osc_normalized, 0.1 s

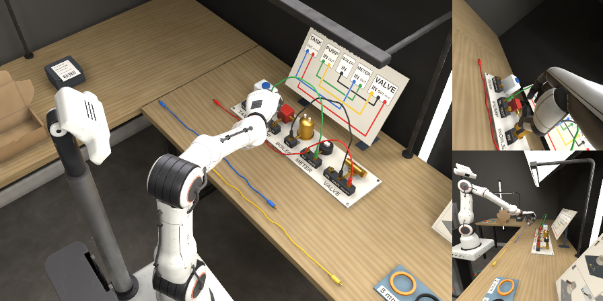R 621 334 150, 53 13 -84, 51 74 44, 9, tips 25 45 155, 25 89 156, 9 62 105, -14 57 93, -30 55 85. Base. Camera -172 -608 1373, 36 55 -75, 81 -58 -3

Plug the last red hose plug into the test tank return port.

[-0.015, 0.184, -0.018, 0.094, 0.152, -0.098, 0.87, 0.000, 0.000, 0.000, 0.000, 0.000, 0.000, 0.000, 0.000, 0.000, 0.000, 0.000, 0.000, 0.000, 0.000, 0.000, 0.000, 0.000, 0.000]
